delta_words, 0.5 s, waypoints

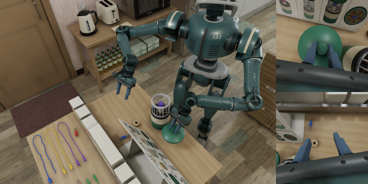R -147 901 815, -30 88 -36, -77 0 63, 56. L 133 1015 650, -37 90 -25, -56 1 83, 27. Base. Camera 1944, -5 73 68, 100 6 0

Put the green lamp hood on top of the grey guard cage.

R right 0 L left 15 up 141 away 34 cw 8 close 2
